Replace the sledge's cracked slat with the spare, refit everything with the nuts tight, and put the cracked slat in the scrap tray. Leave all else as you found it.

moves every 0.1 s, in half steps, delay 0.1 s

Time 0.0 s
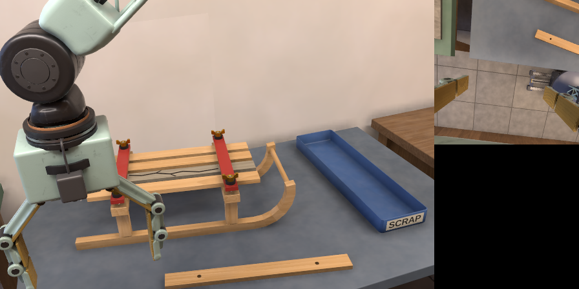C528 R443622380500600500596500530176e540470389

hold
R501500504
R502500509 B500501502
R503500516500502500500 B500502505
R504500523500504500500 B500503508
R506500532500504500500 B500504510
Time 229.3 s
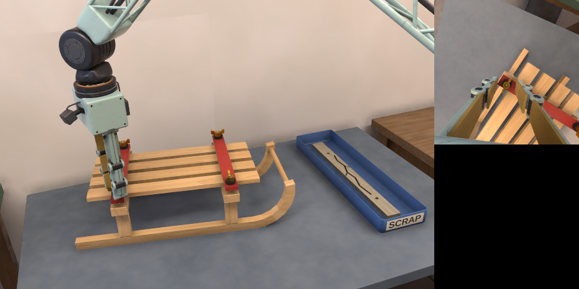C528 R428643475500600500442500581048e514485440

R500500500502416499500
R500500500500416500500
R501500502500416500500
R501500502500416500500
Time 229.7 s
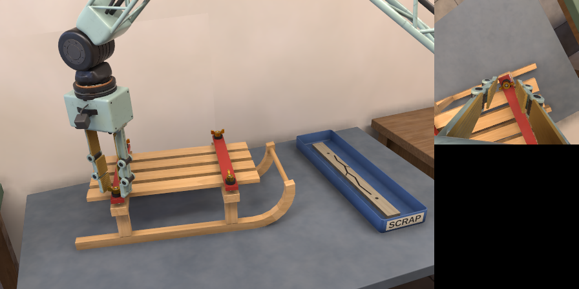C528 R428643475500600501405500532048e514485440

R500500500500416500500
R500500500499416498500
R500500500499416498500
R499500498500416500500
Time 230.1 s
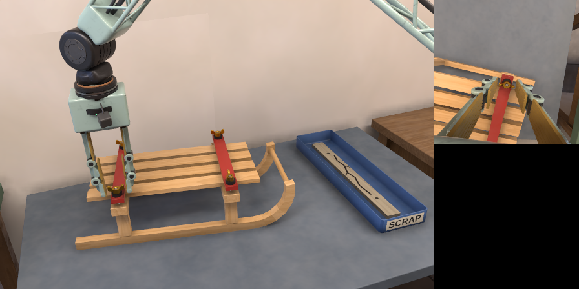C528 R428643475500600501404500471048e514485440

R500500500500416500500
R500500500500422500468
R500500500500446500500
R500500500500480500500
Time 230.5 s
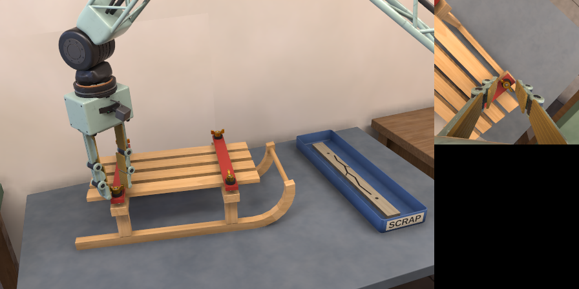C528 R428643475500600501437500422048e514485440

R500500500500528500500
R500500500500566500500
R500500500500584500497
R500500500500586500500
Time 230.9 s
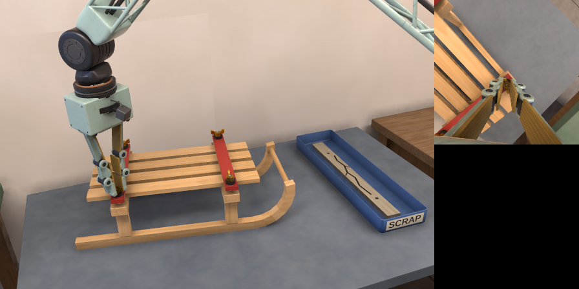C528 R428643475500600501428501430017e514485440

R500500500501586502500
R500500500501586502496
R500500500500586500508
R500500500498586501500
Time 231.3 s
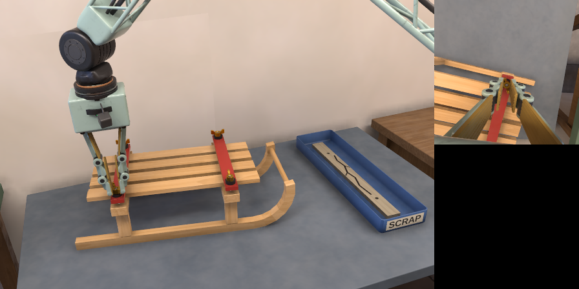C528 R428643475500600501401500486016e514485440

R500500500500586500500
R500500500501584502500
R500500500500584500500
R500500500500586500500
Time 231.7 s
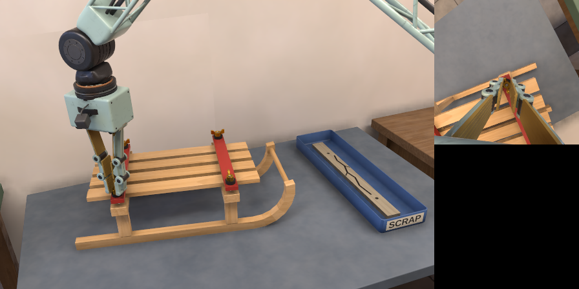C528 R428643475500600501411500547017e514485440

R500502500500586500500
R500502500501586502500
R500502500499586503500
R498502501498586501500
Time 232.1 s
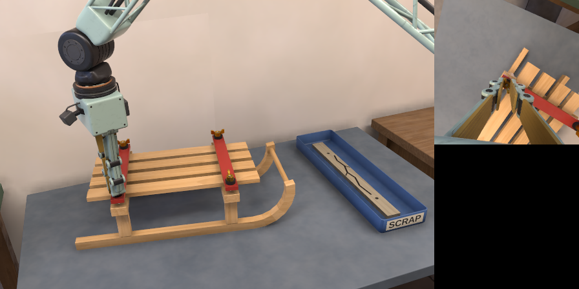C528 R428643475500600501455499589017e514485440

R498502501500584500500
R498502501502584499500
R500500500501586502500
R500500500499586503500
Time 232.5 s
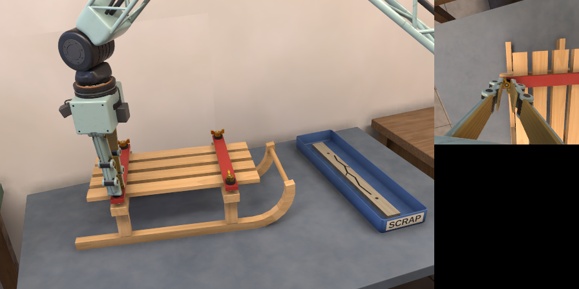C528 R428643475500600501516499599017e514486440

R500500500499586503500
R498500501500584500500
R498500501499584498500
R498502501500586500500
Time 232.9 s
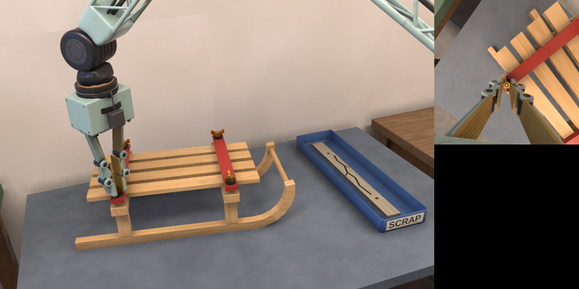C528 R428643475500600501571500571017e514485440

R500502500501586502500
R500502500501586502500
R500502500500584500500
R500502500500584500500
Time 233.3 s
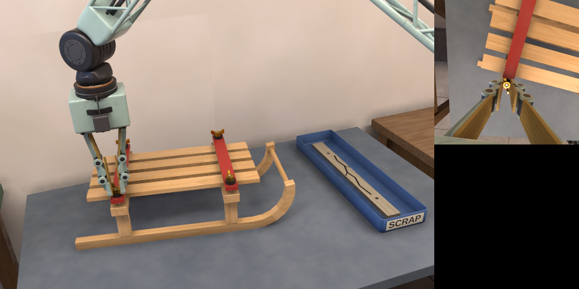C528 R428643475500600501599500516017e514485440

R500502500500586500500
R500502500501586502500
R500502500501586502500
R500502500501586502500
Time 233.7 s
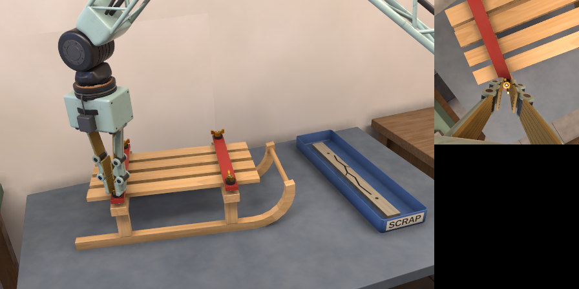C528 R428643475500600501590500455017e514485440

R500502500498586501500
R500502500498586501500
R500502500500586500500
R500502500500584500500
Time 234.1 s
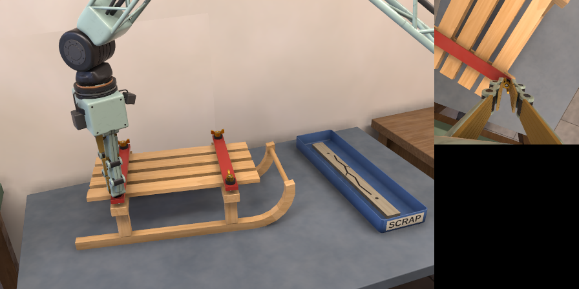C528 R428643475500600500546500411017e514485440

R500502500500584500500
R500502500501580502500
R500502500501552502500
hold
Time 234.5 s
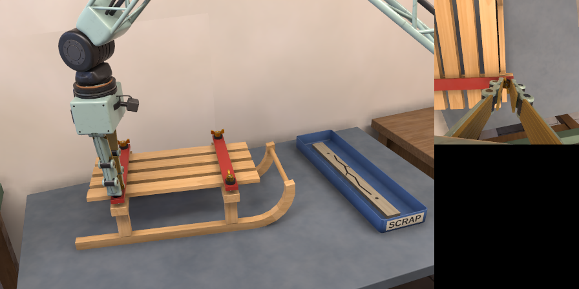C528 R428643475500600501487501401017e514486440

hold
R500500500499500498500
hold
hold
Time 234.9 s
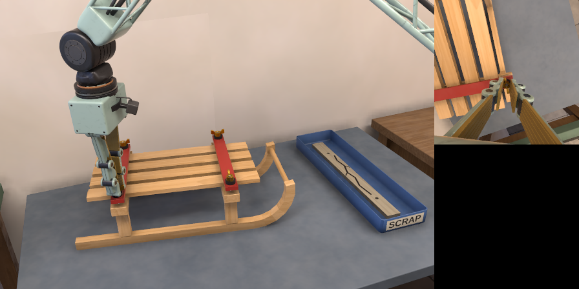C528 R428643475500600501479501402017e514485440

R500500500500496500531
R500500500500486500500
R500500500500460500500
R500500500500432500500
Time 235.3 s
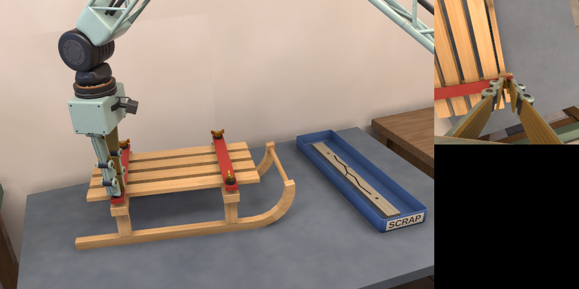C528 R428643475500600501483501402017e513486440

R500500500500418500500
R500500500500414500500
R500500500500414500500
R500500500500416500500
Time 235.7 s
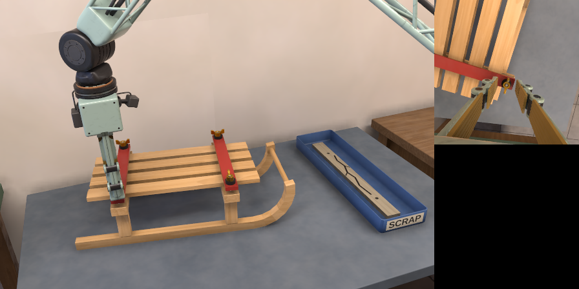C528 R428643475500600501536501407048e514485440

R500500500499416498500
R500500500499416498500
R498500501500416500500
R500500500500416500500
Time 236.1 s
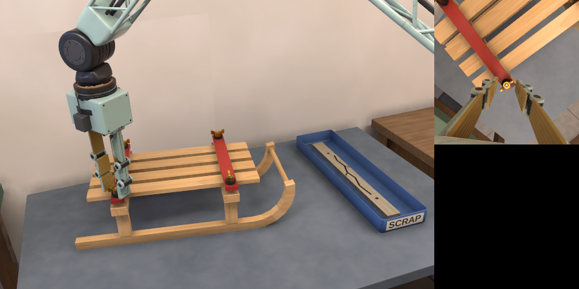C528 R428643475500600501584500445048e514486440

R500500500500416500500
R500500500500416500500
R500498500500416500500
R500498500499416498500
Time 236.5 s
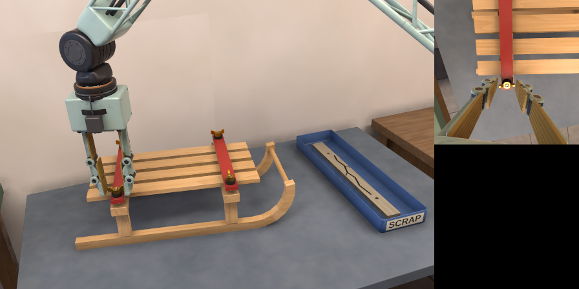C528 R428643475500600501600500503048e514485440

R500500500499416498500
R500502500500416500500
R500500500500416500500
R500500500500420500468
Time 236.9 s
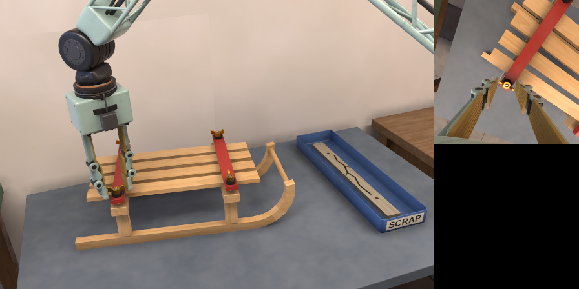C528 R428643475500600500579500561048e514486440

R500500500500446500500
R500500500500474500500
hold
R500500500500504500500
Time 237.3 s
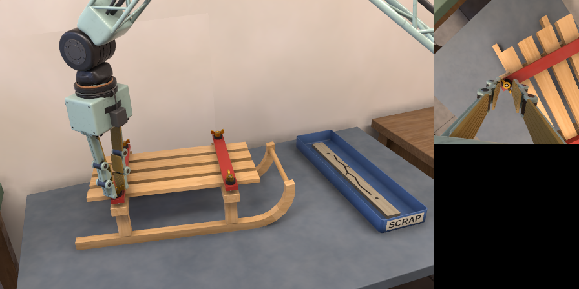C528 R428643475500600500549500587024e514485440

R500500500500530500497
R500500500500556500500
R500500500500570500500
R500500500500572500496
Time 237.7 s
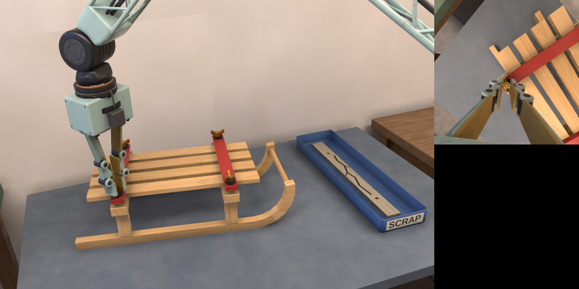C528 R428643475500600500564500576017e514486440

R500500500500572500508
R500500500500568500500
R500500500500544500500
hold
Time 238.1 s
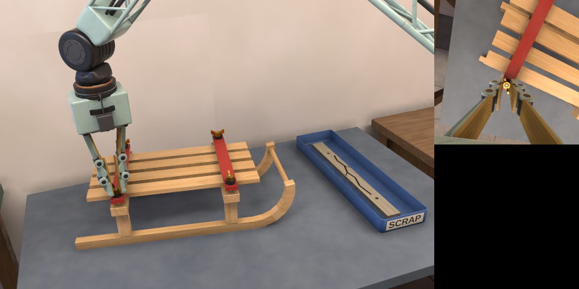C528 R428643475500600500594500535017e514486440

hold
hold
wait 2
R500500500500524500500
R500500500500546500500
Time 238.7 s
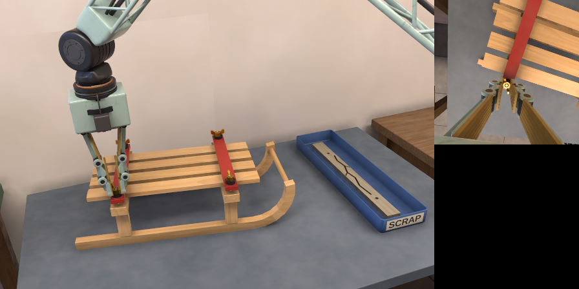C528 R428643475500600500596500529017e514486440

R500500500501556502500
R500500500501552502500
R500500500500534500500
hold
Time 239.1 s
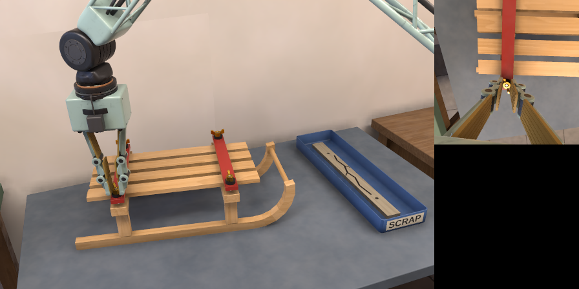C528 R428643475500600501600500497019e514485440

hold
R500500500500506500528
hold
hold
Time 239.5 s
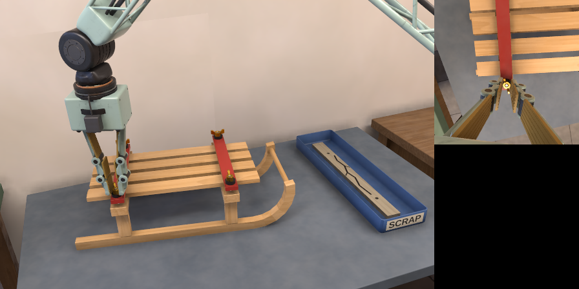C528 R428643475500600501600500492019e514486440

hold
hold
hold
hold
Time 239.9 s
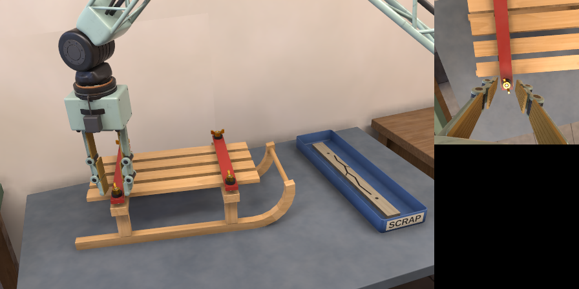C528 R428643475500600501599500490048e514486440

hold
R500472500
R500442500500500500540
R503420503500502500540
R507422506500504500540
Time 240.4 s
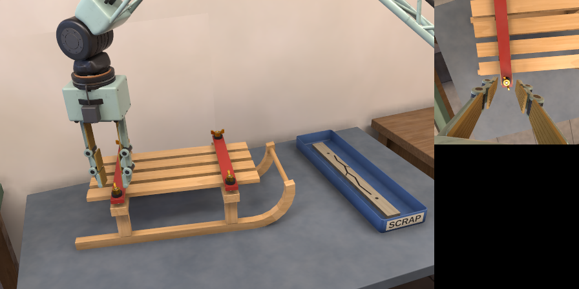C528 R428635475500600501599500490048e516483439

R512426515500506500540
R521426522500506500540
R527436533499506498540
R536444540499506498540
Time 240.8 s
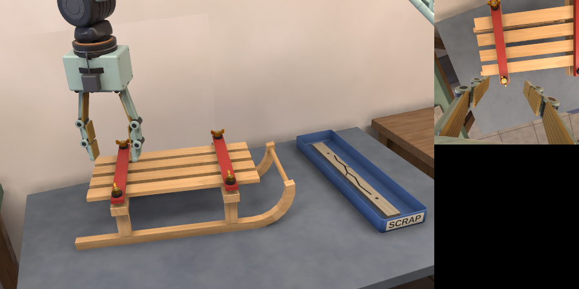C528 R431620479499600501599501486096e523474438

R542450550499508498540
R547458553499506498540
R542470548499506498540
R533480537500504500531
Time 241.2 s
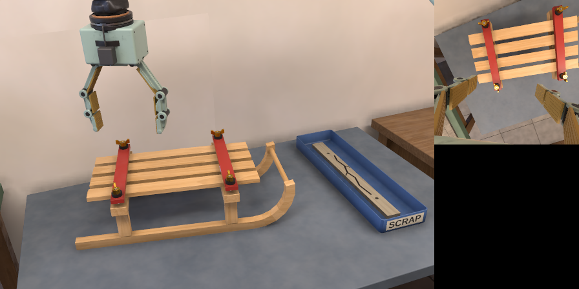C528 R440610489499600501598501481152e532468442

R518492521
hold
R499500498501500497500
R499500498
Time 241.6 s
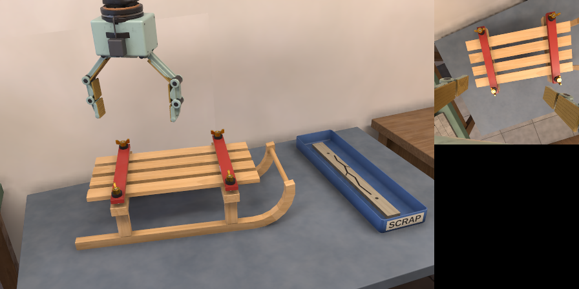C528 R443608492499600500598501480176e536466444

hold
hold
hold
hold
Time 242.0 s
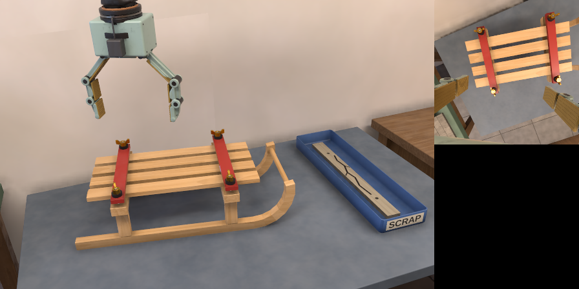C528 R443608492500600501598500480176e535467444

hold
hold
hold
hold
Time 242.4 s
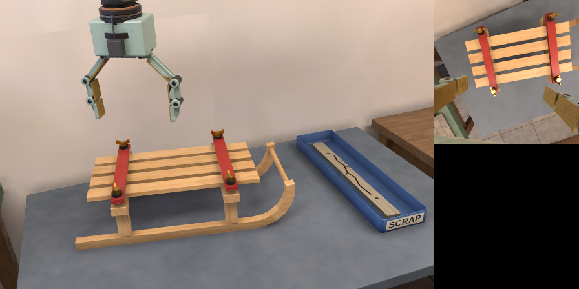C528 R443608492500600501598500480176e535467444

hold
hold
hold
hold
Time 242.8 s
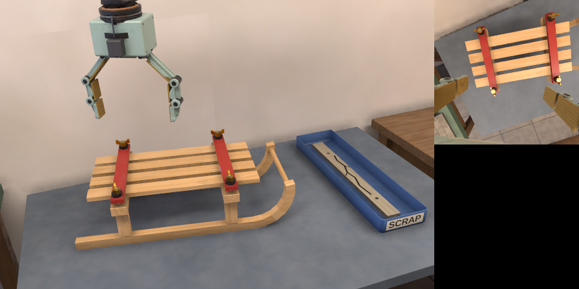C528 R443608492500600501598500480176e535467444

done
